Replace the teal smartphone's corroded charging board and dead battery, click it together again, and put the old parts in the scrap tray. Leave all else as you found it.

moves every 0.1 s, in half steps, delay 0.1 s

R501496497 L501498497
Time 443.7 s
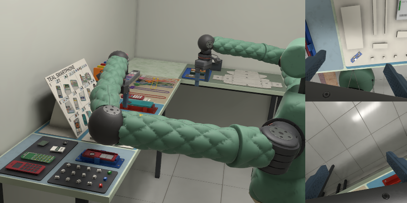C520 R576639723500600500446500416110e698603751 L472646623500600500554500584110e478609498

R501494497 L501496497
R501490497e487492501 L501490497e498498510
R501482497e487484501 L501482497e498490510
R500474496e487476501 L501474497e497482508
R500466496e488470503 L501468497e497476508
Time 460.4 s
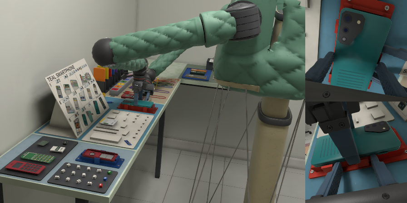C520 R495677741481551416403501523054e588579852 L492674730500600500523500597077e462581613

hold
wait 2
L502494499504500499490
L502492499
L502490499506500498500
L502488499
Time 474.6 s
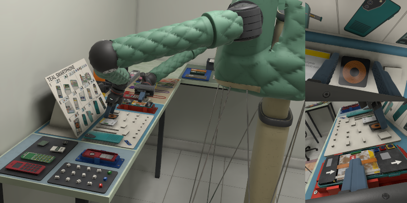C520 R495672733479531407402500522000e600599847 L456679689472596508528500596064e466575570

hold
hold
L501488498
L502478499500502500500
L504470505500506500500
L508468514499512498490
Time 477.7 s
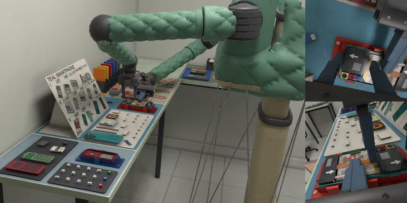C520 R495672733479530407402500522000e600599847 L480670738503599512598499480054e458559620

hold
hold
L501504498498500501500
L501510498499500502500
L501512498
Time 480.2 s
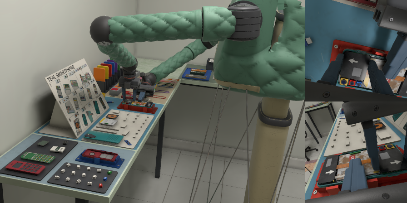C520 R495672733479530407402500522000e600599847 L480674739503599511597499478047e459560622

L501478498499500496500
L501476498
L501476498
hold
hold
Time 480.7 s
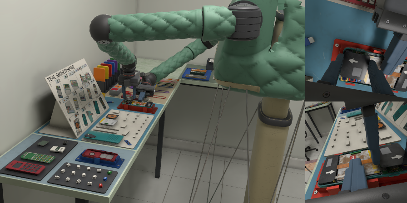C520 R495672733479530407402500522000e600599847 L480670738505599511597497478047e459558621

hold
hold
hold
L499494490
L494490481
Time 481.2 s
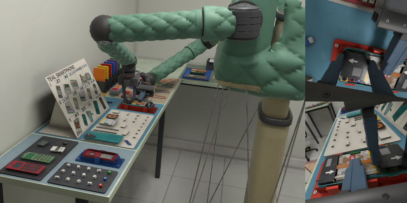C520 R495672733479530407402500522000e600599847 L480671739505599511597497478047e459559622

L483490463
L473496443e496494449
L463502423e496492437
L458508412e499498423
L460514412e502506427
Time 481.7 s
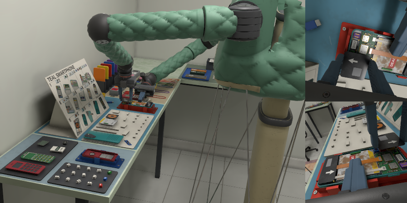C520 R495672733479530407402500522000e600599847 L474670727505599511597497478047e458556610

L462522417e503506432
L472530439e504514457
L483534463e504520478
L493528483501500502500e503520495
L498518494
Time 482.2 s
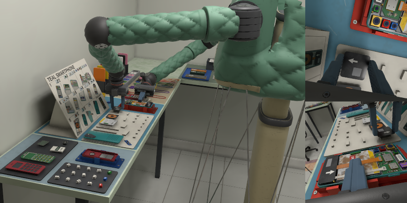C520 R495672733479530407402500522000e600599847 L466677710506599511597497478047e458558595

L501508498
L502502499500500500511
hold
hold
hold
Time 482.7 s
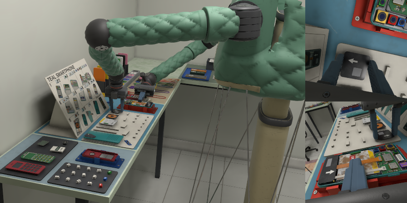C520 R495672733479530407402500522000e600599847 L466679709505599511597498478047e458560595

hold
hold
L501488498
L501476498
L506466500500494500500
L514466504500486500519
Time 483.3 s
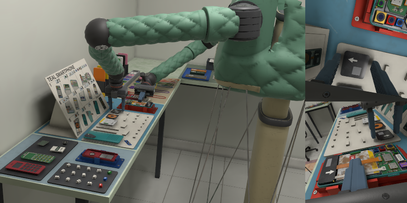C520 R495672733479530407402500522000e600599847 L466678709505599511597498478058e458558595

L523472508498478501500
L529482508498470501500e498496515
L532488511498466501500e498502523
L537494512498464501500e499508525
L537496514498462501500
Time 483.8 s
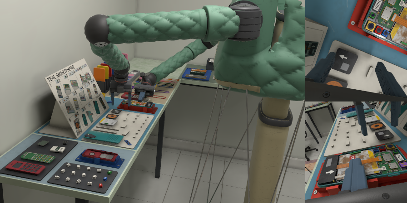C520 R495672733479530407402500522000e600599847 L472672712502599511600498499077e458556596

L537496512496460499500
L537496512496460499500
L537496514498462499500
L537496514498462499500
L539496512498462499500e501518527
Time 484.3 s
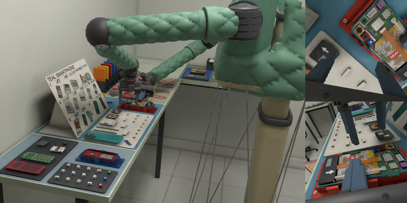C520 R495672733479530407402500522000e600599847 L481671716499600508594498534077e458559601

L539496514498462501500e502518529
L537496514498462501500e503518530
L537496514498460499500
L537496512498462499500
L537496512498462499500
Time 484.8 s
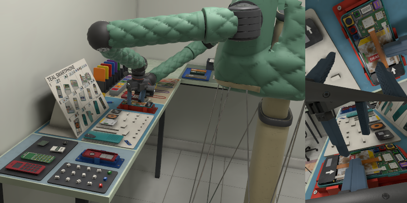C520 R495672733479530407402500522000e600599847 L491670720497600505576499565077e459564607

L537496512497462497500
L539498514497460497500
L537498512499462498500e506522527
L537498514499462498500
L535496513499462498500
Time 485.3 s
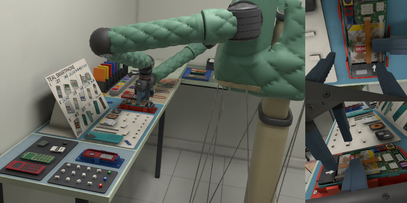C520 R495672733479530407402500522000e600599847 L501670724498600501546500589077e460571614

L530500510499468498500
L525502507499474498500
L518506505499482498500
L511506503499490498500
L506504500500496500500
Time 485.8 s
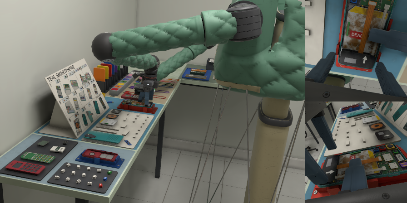C520 R495672733479530407402500522000e600599847 L508671727500600500524500597077e462577616

hold
hold
hold
L500504500
L500510500
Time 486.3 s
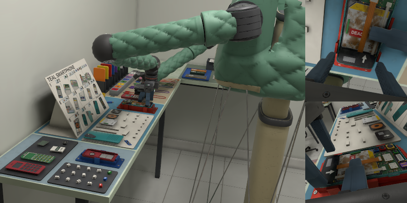C520 R495672733479530407402500522000e600599847 L508672727500600500523500597077e462577617

L501512498
L501510498
L501506498
hold
L499500498
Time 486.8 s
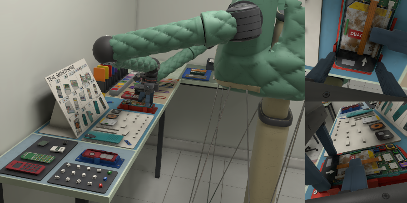C520 R495672733479530407402500522000e600599847 L508674727500600500523500597077e462579617

L499500498500500500485
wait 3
L501498498
hold
L501494498502500499490
L501492498504500499500
hold
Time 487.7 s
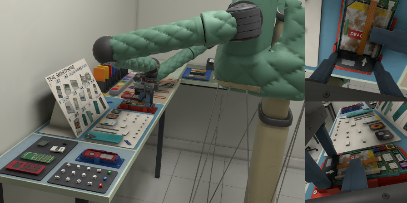C520 R495672733479530407402500522000e600599847 L508674727500600500523500597069e462579617

L501494498
L499494498502500499500
L500492500504500499500e499496498
L502492499
L501490498
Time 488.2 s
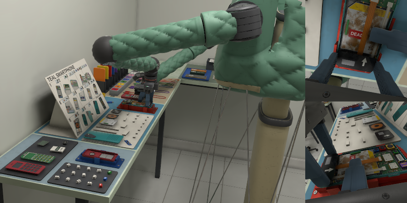C520 R495672733479530407402500522000e600599847 L508673727501600503523497597069e462578615

L501490498
hold
hold
hold
L497494490
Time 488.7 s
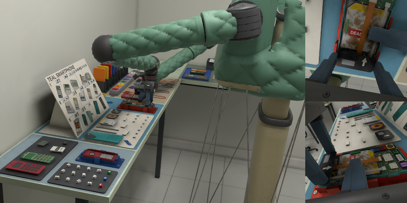C520 R495672733479530407402500522000e600599846 L508671727501600503523497597069e462577615

L492490479
L484492459
L476496438e496486443
L465500416e497480424
L458502404498500501500e499478411
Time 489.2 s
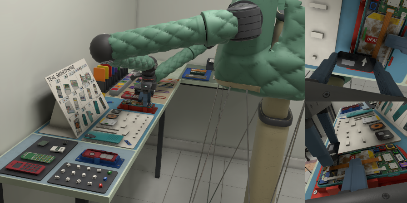C520 R495672733479530407402500522000e600599847 L503670715501600503523496597069e461574601

L456506398e505484403
L455506396496500499500e510484404
L455508396e513480407
L455508394e517478401
L455506396498498501500e522482404
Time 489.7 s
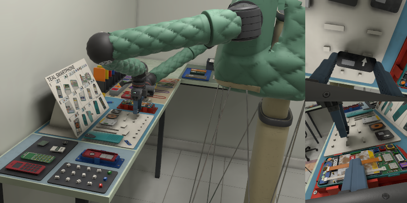C520 R495672733479530407402500522000e600599847 L492672691501600501523499597069e462569580

L455506394e526480403
L459510402498500501500e526480416
L462514411496500501500e525488428
L469520430e520496448
L482524451e515504466
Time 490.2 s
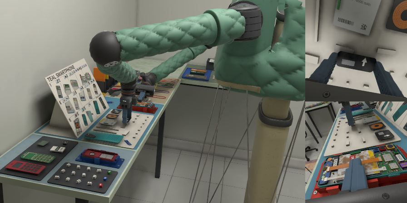C520 R495672733479530407402500522000e600599847 L481675666501600499522500598069e469564555

L491522476e507508488
L497516490e501506498
L500508500
L502502499500500500512
L502500499
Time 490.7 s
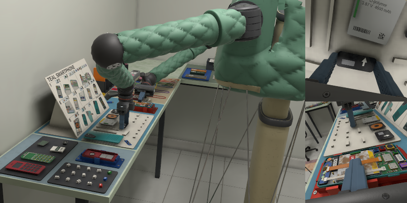C520 R495672733479530407402500522000e600599847 L479680661501600499522501598069e471565551

hold
hold
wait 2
L502490499
L503480503
L509474518501500502500
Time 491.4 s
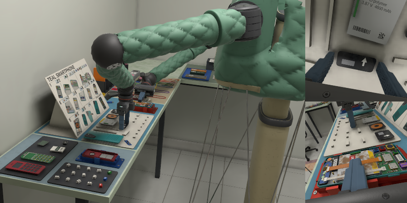C520 R495672733479530407402500522000e600599847 L479679661501600499522501598081e471565551

L517472539502500506460
L528476567502500508460e475508559
L535482586503500510460e470514582
L542488596503502510460e470520596
L545488599503502510475e472522606
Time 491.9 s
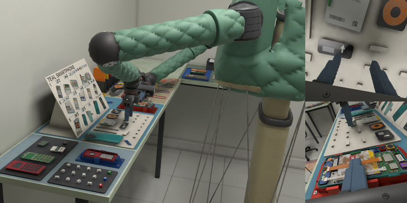C520 R495672733479530407402500522000e600599847 L484674674496600500522501598044e467566561

L546490601503500510500e477528609
L547490603503500512500e480528612
L543490600503500512500e487526612
L545490604503500512500e490524617
L543490598503500512500e497526613
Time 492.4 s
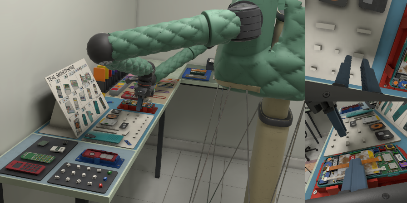C520 R495672733479530407402500522000e600599847 L496671701486599503522501597019e461572590

L544492595503500512500e501524610
L537494583505500509500e504518594
L530498568504502507500e508516579
L519502543e509516552
L511504524501500502500e506512534
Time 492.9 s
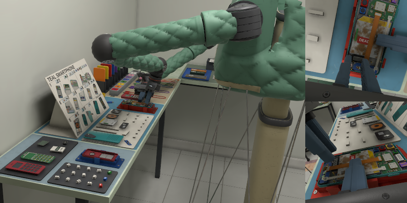C520 R495672733479530407402500522000e600599846 L506670724478597505523500597019e462577616

L505504509
L502500501
hold
hold
L501504498
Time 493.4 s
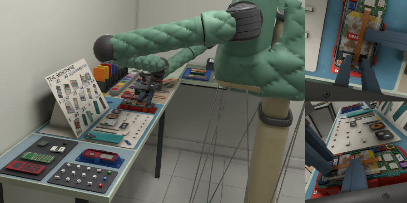C520 R495672733479530407402500522000e600599847 L507671728477597505523500597019e462578620

L501510498
L501510498
L501508498501500502500
L499506498
hold
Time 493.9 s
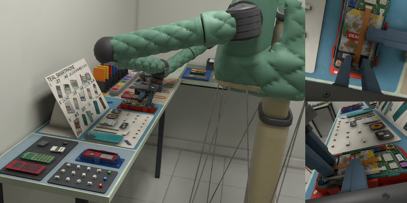C520 R495672733479530407402500522000e600599847 L507674728476597505523500597019e463580620

hold
L502500499500500500490
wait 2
L501500498500500500496
hold
L501498498500500500496
L501496498
L501494498
hold
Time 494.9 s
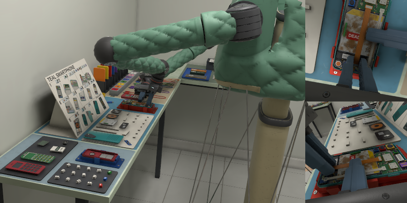C520 R495672733479530407402500522000e600599847 L507674728476597505523500597012e463580621

L501492498
L501492498
L499492498
L500492500
L500490500
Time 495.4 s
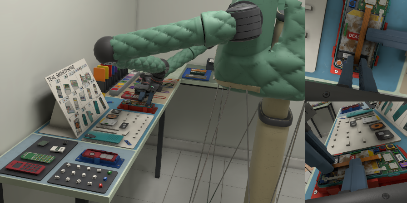C520 R495672733479530407402500522000e600599847 L507673728476597505523500597012e463580620

L501490498
L501492498
hold
hold
hold
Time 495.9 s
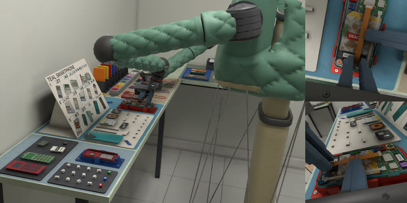C520 R495672733479530407402500522000e600599847 L507671728476597505523500597012e462579620

L497498490
L493496477e497492482
L484496459e493486460
L476498438e493486440
R505514496 L468502418e493482417
R506504498 L463502402e496480401
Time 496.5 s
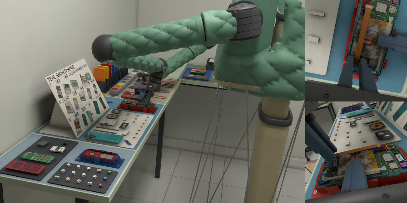C520 R495672733479530407402500522000e600599847 L504671720476597505523500597012e461577612

R504496499 L459502395e500478392
R503488497 L461502393e506478390
R504484499 L461502393e510474391
R506482505 L461502393500500500500e516474389
R506488519502500499500 L461504393e520474390
